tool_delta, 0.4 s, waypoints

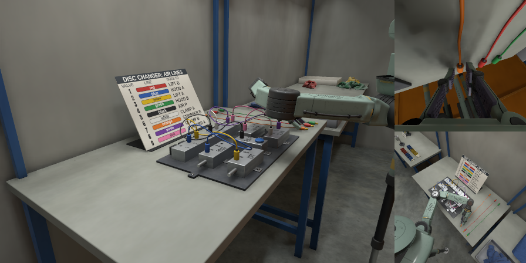R 451 333 1111, 73 67 -17, 50 -34 80, 24. Base. Camera 362, -1 31 95, 100 2 0

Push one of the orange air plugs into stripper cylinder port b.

R505500504500500500500 B500500500
